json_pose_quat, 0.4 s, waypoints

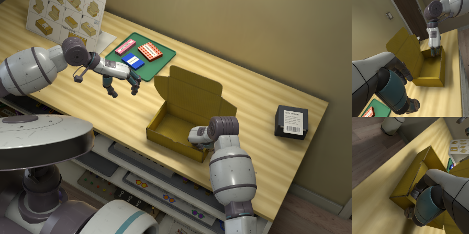R 703 -110 858, 34 -19 -92, 0 98 -20, 4, tips 22 43 152, 29 67 151, 7 67 152. L 666 240 1017, 10 -15 -98, -59 79 -18, 53, tips 22 -21 154, 30 -94 154, 6 -94 155. Base. Camera -182 -436 2206, 55 29 -78, 50 -87 3
{"right": {"position": [0.703, -0.110, 0.858], "rotation": [0.172, -0.019, 0.980, -0.100], "gripper": 0.004, "thumb": [0.022, 0.043, 0.152], "index": [0.029, 0.067, 0.151], "middle": [0.007, 0.067, 0.152]}, "left": {"position": [0.666, 0.240, 1.017], "rotation": [0.025, -0.315, 0.945, -0.086], "gripper": 0.053, "thumb": [0.022, -0.021, 0.154], "index": [0.030, -0.094, 0.154], "middle": [0.006, -0.094, 0.155]}, "base": [0.000, 0.000, 0.000]}

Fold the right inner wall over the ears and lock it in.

{"right": {"position": [0.704, -0.111, 0.853], "rotation": [0.171, -0.018, 0.980, -0.102], "gripper": 0.000, "thumb": [0.026, 0.070, 0.141], "index": [0.029, 0.055, 0.146], "middle": [0.006, 0.060, 0.149]}, "left": {"position": [0.667, 0.239, 1.016], "rotation": [0.025, -0.315, 0.945, -0.084], "middle": [0.006, -0.095, 0.155]}, "base": [0.004, 0.002, 0.000]}
